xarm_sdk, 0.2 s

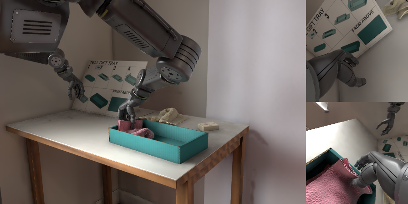R 466 -22 784, -1 -1 -100, 11 99 -1, 36, tips 12 15 104, 18 63 105, 4 63 105, -11 64 103, -23 65 92. L 526 322 851, -9 0 -100, -100 0 9, 44, tips 13 -11 104, 17 -68 105, 3 -68 105, -11 -68 103, -24 -69 91. Base. Camera -332 -656 1082, 82 53 -20, 54 -84 -1
right.set_servo_cartesian([466.1, -21.6, 784.2, -179.6, -0.3, 173.6])
right.set_gripper_position(377)
right.move_thumb(12.4, 14.9, 104.3)
right.move_index(17.8, 63.4, 105.0)
right.move_middle(3.7, 63.1, 104.9)
right.move_ring(-10.7, 63.9, 102.6)
right.move_little(-23.2, 65.1, 92.0)
left.set_servo_cartesian([526.4, 322.3, 851.4, 175.0, 0.2, -89.8])
left.set_gripper_position(467)
left.move_thumb(12.7, -11.1, 104.3)
left.move_index(17.4, -68.0, 105.4)
left.move_middle(3.3, -67.9, 105.2)
left.move_ring(-10.7, -67.9, 102.5)
left.move_little(-23.7, -69.3, 91.4)
base.move(0.0, 0.0, 0.0)

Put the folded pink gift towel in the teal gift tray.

right.set_servo_cartesian([465.8, -19.1, 789.5, -179.7, -0.3, 173.5])
right.set_gripper_position(371)
right.move_thumb(13.2, 15.1, 104.3)
right.move_index(17.8, 63.5, 105.0)
right.move_middle(3.7, 63.2, 104.9)
right.move_ring(-10.7, 64.1, 102.6)
right.move_little(-23.2, 65.3, 92.0)
left.set_servo_cartesian([526.4, 322.1, 851.4, 175.0, 0.2, -89.8])
left.set_gripper_position(471)
left.move_thumb(12.7, -10.6, 104.4)
left.move_index(17.5, -68.7, 105.4)
left.move_ring(-10.7, -68.0, 102.5)
left.move_little(-24.1, -69.2, 91.4)
base.move(0.0, 0.1, 0.0)
